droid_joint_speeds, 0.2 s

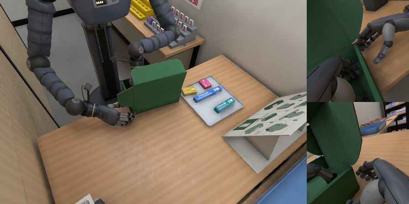R joints 7 28 -16 88 94 -48 -11, 503 -122 36, -12 84 -52, 97 22 13, 61, tips 15 9 124, 21 85 125, 4 85 125, -12 86 122, -28 88 109. L joints 32 18 -67 108 8 -76 67, 442 -54 27, -3 -21 -98, -99 17 0, 52, tips 15 -13 124, 21 -80 125, 3 -80 126, -13 -81 122, -27 -83 109. Torso joints 731. Base. Camera 963 -308 734, -50 36 -79, 54 84 4

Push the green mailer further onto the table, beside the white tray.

[-0.47, 0.20, 0.56, 0.32, 0.56, -0.10, -0.32, 0.62, 0.001, 0.049, 0.000, 0.000, -0.048, 0.000, 0.000, -0.047, 0.000, 0.000, -0.049, 0.000, 0.000, -0.051, 0.001, -0.01, -0.11, 0.04, -0.10, -0.07, -0.06, 0.11, 0.46, 0.000, 0.000, 0.000, 0.000, 0.000, 0.000, 0.000, 0.000, 0.000, 0.000, 0.000, 0.000, 0.000, 0.000, 0.000, 0.000, 0.000, 0.000, 0.00]
